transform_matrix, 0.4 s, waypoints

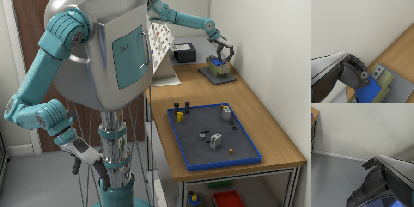R 287 -482 1093, 0 0 -100, 100 0 0, 96, tips 15 -12 123, 21 106 124, 4 106 125. L 212 740 960, -1 0 -100, -78 -63 1, 22, tips 15 -28 124, 24 -64 125, 7 -65 125. Base. Camera 910 -1150 1888, -44 73 -52, 86 51 -1
right matrix: 0.000 1.000 0.000 0.287 1.000 0.000 0.000 -0.482 0.000 0.000 -1.000 1.093; gripper: 0.096; thumb: 0.015 -0.012 0.123; index: 0.021 0.106 0.124; middle: 0.004 0.106 0.125
left matrix: 0.628 -0.778 -0.009 0.212 -0.778 -0.628 -0.003 0.740 -0.003 0.009 -1.000 0.960; gripper: 0.022; thumb: 0.015 -0.028 0.124; index: 0.024 -0.064 0.125; middle: 0.007 -0.065 0.125
base: 0.000 0.000 0.000

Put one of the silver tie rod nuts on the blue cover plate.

left matrix: 0.970 -0.243 0.000 0.213 -0.243 -0.970 -0.004 0.741 0.001 0.004 -1.000 0.960; gripper: 0.027; thumb: 0.015 -0.026 0.124; index: 0.024 -0.067 0.125; middle: 0.007 -0.068 0.124
